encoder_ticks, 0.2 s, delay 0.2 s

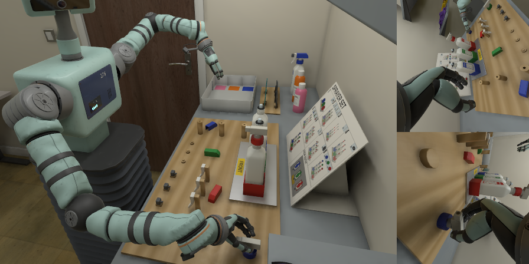R joints 36 29 3 67 91 -78 -91, 625 -292 57, 71 0 -70, 0 100 0, 31, tips 13 17 105, 20 61 105, 5 61 105. L joints 51 107 -41 122 118 -52 -13, 428 338 272, 28 20 -94, -58 82 0, 36, tips 12 -15 104, 20 -63 105, 6 -63 105. Torso joints 318. Base. Camera 635 -724 647, -24 82 -52, 97 24 -5
2457,2375,2081,2815,3088,1157,1008,31,13,17,105,20,61,105,5,61,105,2627,3264,1581,3438,3393,1452,1905,36,12,-15,104,20,-63,105,6,-63,105,318,0,0,2048

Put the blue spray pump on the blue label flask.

2465,2371,2081,2797,3085,1163,996,31,13,18,105,20,62,105,5,60,105,2626,3264,1581,3438,3393,1452,1904,37,12,-14,104,20,-63,105,6,-64,105,318,0,0,2048
